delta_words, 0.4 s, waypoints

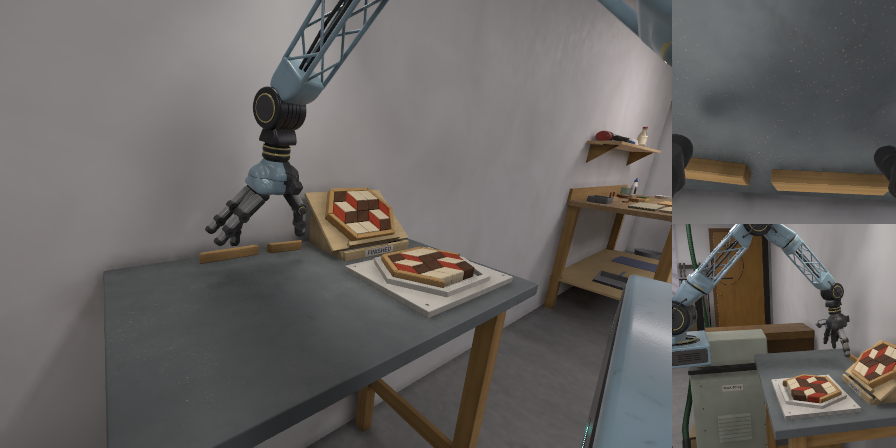R -145 207 706, -9 99 13, -79 0 -61, 143, tips 0 -84 176, 30 125 157, 0 83 179, -30 125 157. Base. Camera 295, 2 24 97, 100 -7 0

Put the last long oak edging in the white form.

R left 105 down 14 away 30 tipaway 0 open 9t500491500i500500500m500507500r500501499 B500500500
